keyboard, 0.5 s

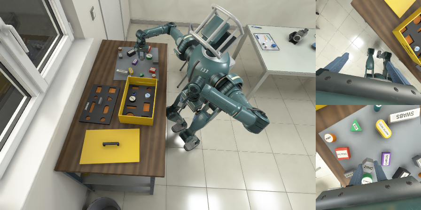R -94 988 1181, 0 100 1, -98 -1 17, 33. L 194 784 518, 0 100 0, -49 0 87, 110. Base. Camera 1107, 3 82 57, 100 -4 0

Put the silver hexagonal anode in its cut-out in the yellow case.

R> d28 r14 s112 q2 x7
